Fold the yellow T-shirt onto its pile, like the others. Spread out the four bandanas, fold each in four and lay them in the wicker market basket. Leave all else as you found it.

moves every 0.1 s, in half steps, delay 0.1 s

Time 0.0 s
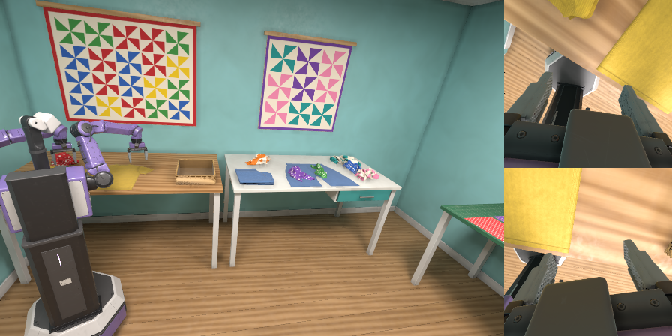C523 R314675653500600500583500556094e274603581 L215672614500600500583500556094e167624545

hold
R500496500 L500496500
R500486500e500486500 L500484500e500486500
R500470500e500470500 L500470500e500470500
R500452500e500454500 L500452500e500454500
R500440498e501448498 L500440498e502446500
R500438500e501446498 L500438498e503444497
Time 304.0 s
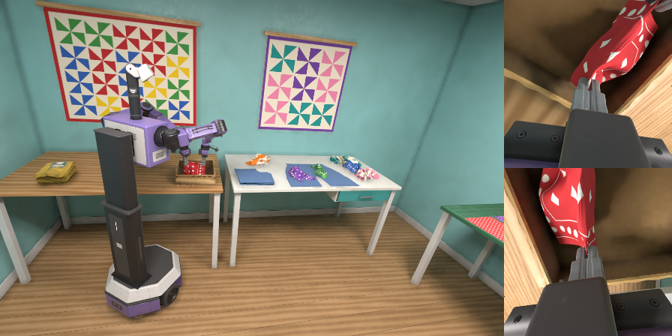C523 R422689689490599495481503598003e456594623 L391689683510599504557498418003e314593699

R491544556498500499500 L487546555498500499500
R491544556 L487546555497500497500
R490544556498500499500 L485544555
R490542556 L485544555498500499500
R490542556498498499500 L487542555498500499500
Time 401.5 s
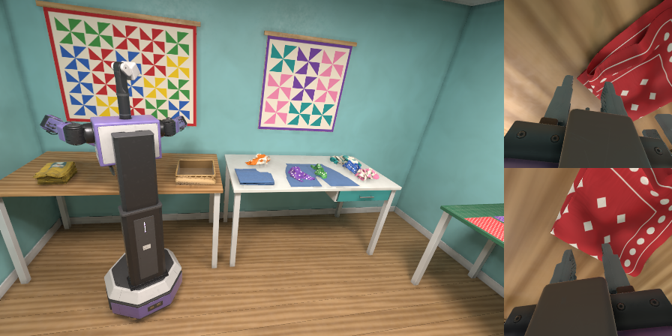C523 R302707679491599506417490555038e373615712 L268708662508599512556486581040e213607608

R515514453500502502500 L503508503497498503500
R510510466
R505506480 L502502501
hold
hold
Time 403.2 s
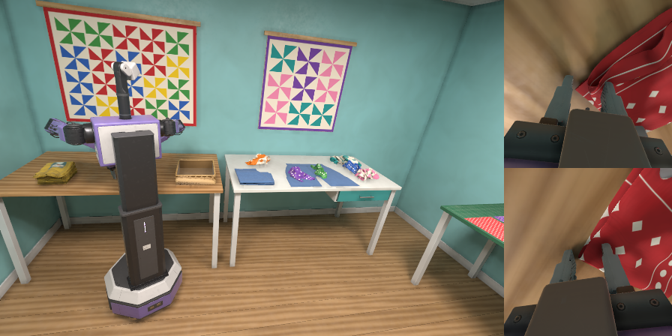C523 R304716670491599506418489556038e369621710 L268716663507599510556488582040e215612610

R500500500
L500500500
hold
R500502500 L500502500
R500504500 L500504500
R500508500 L500506500
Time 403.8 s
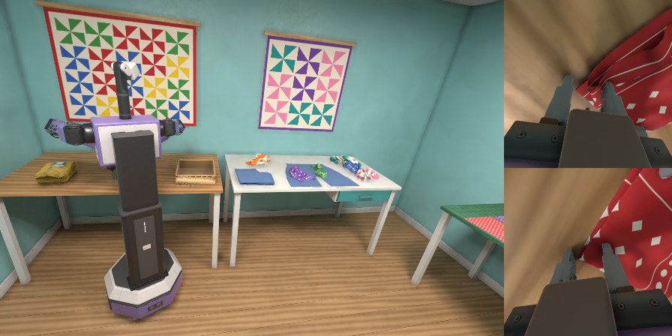C523 R304716670491599506418489556038e369622710 L268716663507599510556488582040e215612610

R500508500 L500508500
R500508502 L500508500
R500506502 L502506501
R500506502
R500506502500500500496 L502506501500500500495
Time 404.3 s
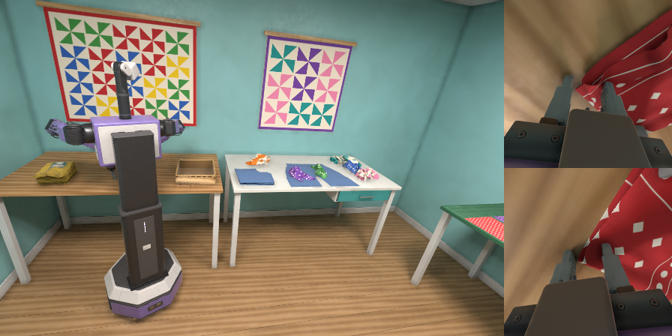C523 R303717670490599507418488556038e369622710 L268717663506599510556488582041e216613611

R499506502 L503506503501500498500
R497506503500500502493 L503504505501500498495
R497506503500500502500 L506504507
R497504505500500502493 L506504509500500500493
R495504505500500502500 L504502509497500503500
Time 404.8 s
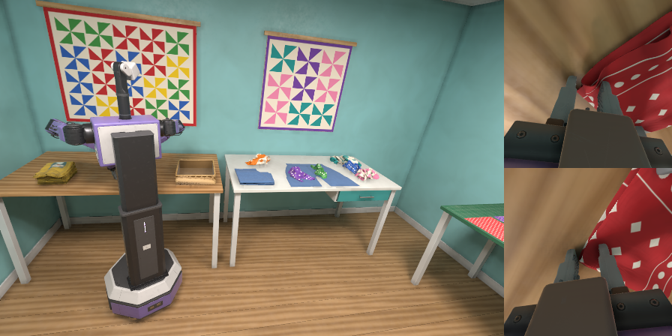C523 R303717671490599507418487556023e369622710 L269717663507599510556488582025e216613611

R495504505502500501497 L502502508491500506497
R493504506 L501502506488498509500
R495504505500500502496 L501504506486498510496
R493504506 L503504505485500508500
R493504506500500500495 L501506506487500507496
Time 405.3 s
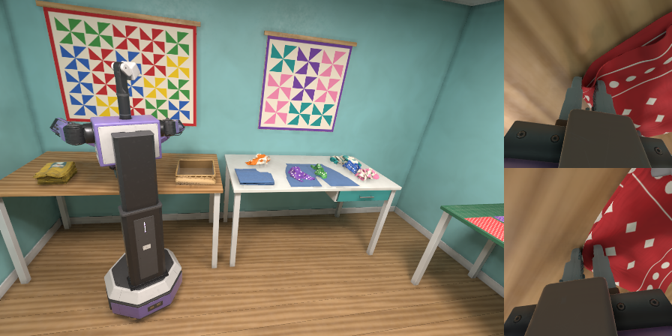C523 R302717671489599508418486556017e368622710 L270717665501600502556498583018e221612617

R493504506500500500500 L501506506
R493504506500500500494 L501506504497500503496
R491504506500500500494 L501506504
R491504506 L503506503498500500494
R491506506 L504506507498500499494
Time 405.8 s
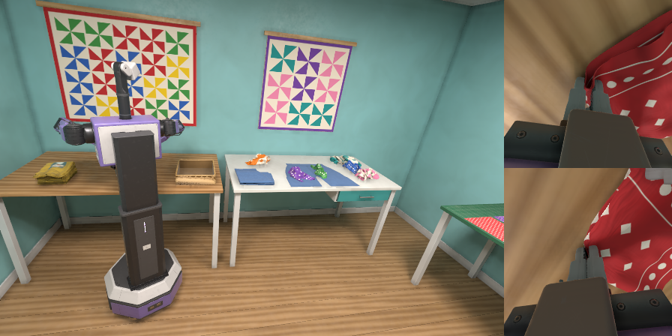C523 R301717672489599508418486556005e368622710 L270717666499600499556501583003e223612619

L504506507
hold
L501508504500500500500
hold
L500506500
